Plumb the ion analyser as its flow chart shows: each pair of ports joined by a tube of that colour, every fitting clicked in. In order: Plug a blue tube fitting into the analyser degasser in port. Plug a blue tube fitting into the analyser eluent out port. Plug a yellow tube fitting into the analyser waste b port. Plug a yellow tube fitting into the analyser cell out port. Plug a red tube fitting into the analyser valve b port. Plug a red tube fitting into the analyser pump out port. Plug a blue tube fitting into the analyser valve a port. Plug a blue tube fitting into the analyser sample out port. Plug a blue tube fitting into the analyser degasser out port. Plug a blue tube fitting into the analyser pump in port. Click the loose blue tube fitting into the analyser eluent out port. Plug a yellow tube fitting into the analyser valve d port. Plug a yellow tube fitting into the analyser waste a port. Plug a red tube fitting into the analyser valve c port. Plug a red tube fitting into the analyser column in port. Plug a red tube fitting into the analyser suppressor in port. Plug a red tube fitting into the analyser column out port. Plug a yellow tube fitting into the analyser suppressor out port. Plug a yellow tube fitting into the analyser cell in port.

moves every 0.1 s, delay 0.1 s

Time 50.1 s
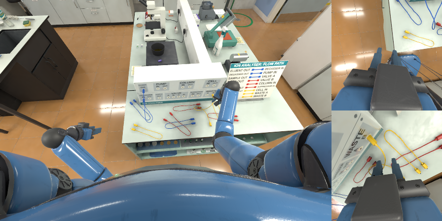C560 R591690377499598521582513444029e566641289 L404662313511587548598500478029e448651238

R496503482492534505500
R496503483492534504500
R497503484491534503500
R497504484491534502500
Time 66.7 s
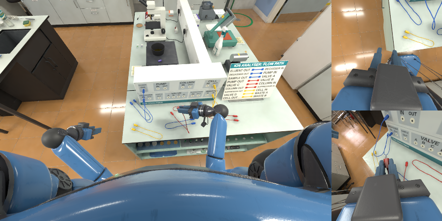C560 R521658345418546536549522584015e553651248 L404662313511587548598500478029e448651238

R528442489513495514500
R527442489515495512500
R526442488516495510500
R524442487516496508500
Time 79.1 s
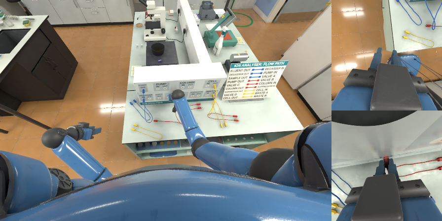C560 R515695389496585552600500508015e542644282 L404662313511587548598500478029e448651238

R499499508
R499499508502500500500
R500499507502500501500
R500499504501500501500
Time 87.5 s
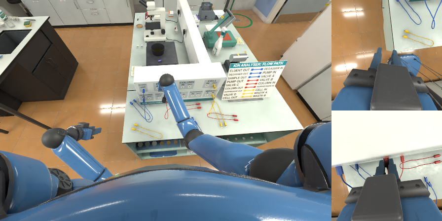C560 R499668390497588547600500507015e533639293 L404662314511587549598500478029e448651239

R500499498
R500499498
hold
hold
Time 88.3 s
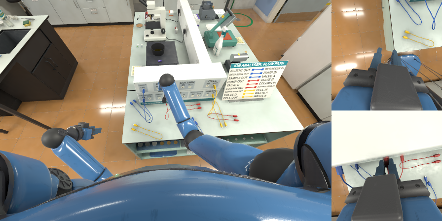C560 R499667388496588547600500507015e533639290 L404662313511587548598500478029e448651238

hold
hold
hold
R500494497
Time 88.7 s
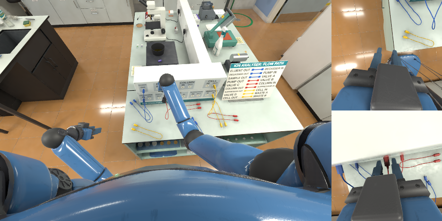C560 R499667388496588547600500507029e533639291 L404662313511587548598500478029e448651238

R501484491
R508481483501497500500
R519486475502492499500
R531498470502487499500
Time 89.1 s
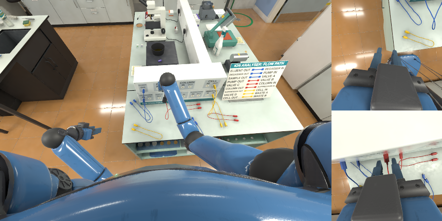C560 R500662383495588548600500509029e534640288 L404662313511587548598500478029e448651237

R539511469503484498500
R544522470504483498500
R544526473504484499500
R543528474504487500500
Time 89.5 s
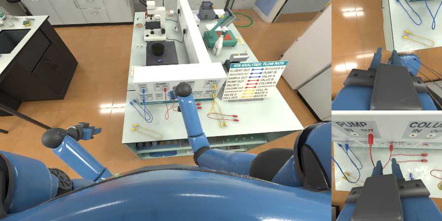C560 R516666370487586550595497531029e545648272 L404662313511587548598500478029e448651238

R542530475504489500500
R542531475504491501500
R542532476504494502500
R541534477503497503500
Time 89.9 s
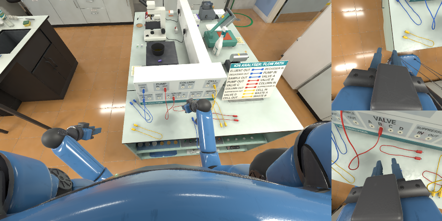C560 R535679359476582552588495547029e552651252 L404662313511587548598500478029e448651238

R539536479503499504500
R534537482503500504500
R527537485502501504500
R519530490
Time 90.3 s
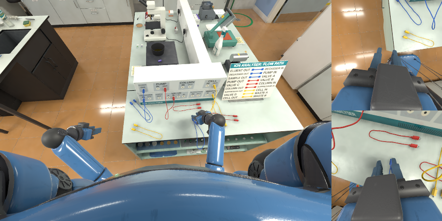C560 R552694350470578555587498550029e550651240 L404662313511587548598500478029e448651238

R510520495501501501500
R504511498
hold
hold
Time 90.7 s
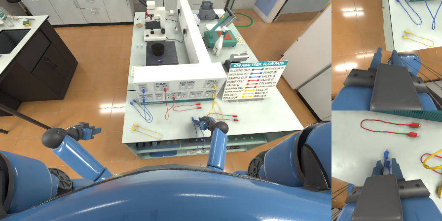C560 R557704347468576556587500549029e549651239 L404662313511587548598500478029e448651238

R500500500
hold
R500502500500499500492
R499511501499497500500
R498519502499495500500
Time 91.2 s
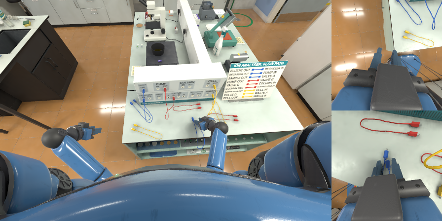C560 R557705347468576556587500550029e549651240 L404662313511587548598500478029e448651238

R499520501500496500500
R500516500
R500510499
R500504500
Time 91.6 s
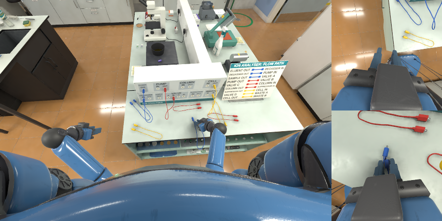C560 R557713347465577554584501554021e550651242 L404662313511587548598500478029e448651238

hold
hold
R500502500499500499480
hold
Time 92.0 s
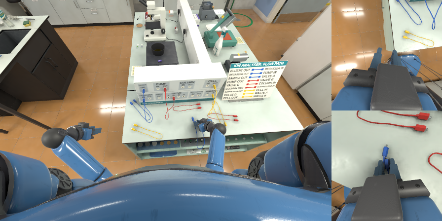C560 R557714348465576554584500554021e550651243 L404662314511587548598500478029e448651238

hold
R500501499500500500500
hold
hold
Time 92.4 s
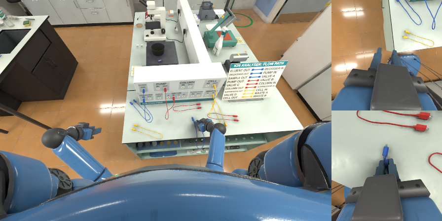C560 R557714348465577554584500554015e550651243 L404662313511587548598500478029e448651238

R500498500
R500484500
R500474500
R500481500
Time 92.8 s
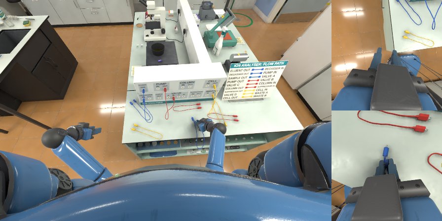C560 R557711347466577554584500554015e550651242 L404662313511587548598500478029e448651238

hold
hold
hold
hold
R500498500
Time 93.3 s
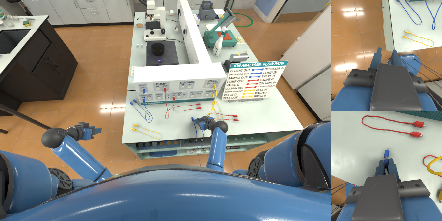C560 R557706348466577554584500554015e550651241 L404662313511587548598500478029e448651238

R500491500
R498482501
R486473509500504502500
R472469519500508505500
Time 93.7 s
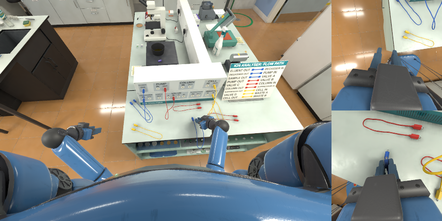C560 R556700348466577554585500553015e550651241 L404662313511587548598500478029e448651238

R460475527500510507500
R453484532500512509500
R450491534500513511500
R449496534500513513500
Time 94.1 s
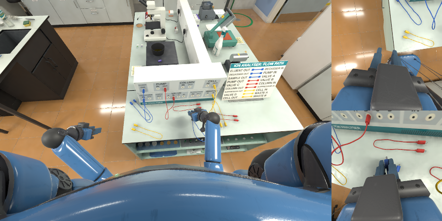C560 R540692359467574559591509540015e552651245 L404662313511587548598500478029e448651238

R448500533498513514500
R450503532496513515500
R456506529494512515500
R463508526493510514500
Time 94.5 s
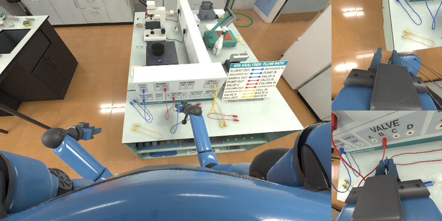C560 R518691373465569563594529520015e551651257 L404662313511587548598500478029e448651238

R476507521494506510500
R488504514496503505500
R496502507
R499500502
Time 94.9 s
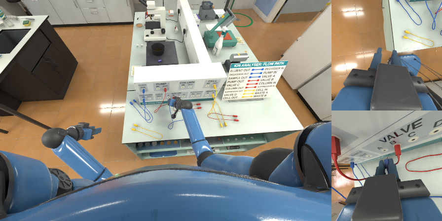C560 R506694383461569561590544507015e548649270 L404662313511587548598500478029e448651238

hold
hold
R500500505500501500500
R500500511501501501500
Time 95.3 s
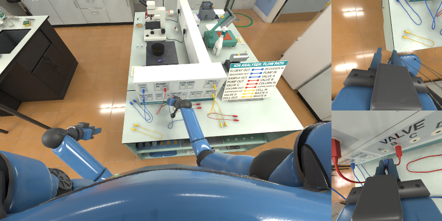C560 R506694383461569561590544507015e547649270 L404662313511587548598500478029e448651238

R499500514
R499500513502501500500
R499500513504502500500
R499500515505503500500
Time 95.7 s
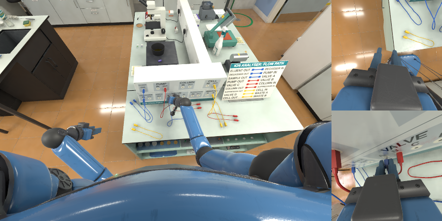C560 R505694388462568562589544507015e547648274 L404662313511587548598500478029e448651238

R500500514502502500500
R500499511499500500500
R501499503498499500500
R502499497499499500500
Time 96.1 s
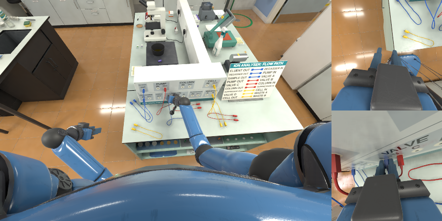C560 R505694391462568563590544507015e546647277 L404662314511587549598500478029e448651239

R501499496
R501499496
hold
R501499496499500500500
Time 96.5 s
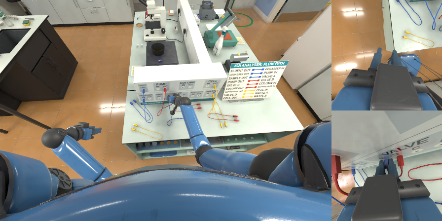C560 R505694389461568562589544507015e547647274 L404662313511587548598500478029e448651237

hold
R501499496
hold
hold
R501499502500500500500
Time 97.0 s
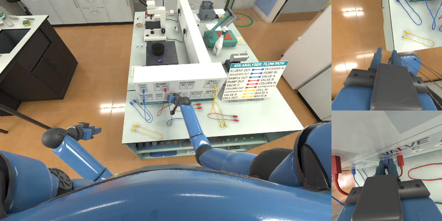C560 R505694389461568562589544507015e547647275 L404662313511587548598500478029e448651237

R500499507501501500500
R501499508
R501499507
R501499503
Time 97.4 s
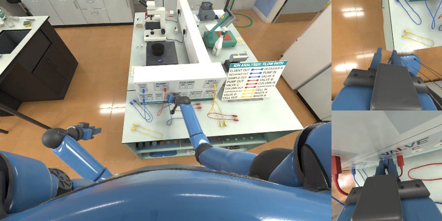C560 R505694391461569562589544507015e546647278 L404662314511587549598500478029e448651239

R501499500500500500514
R501499499
hold
hold
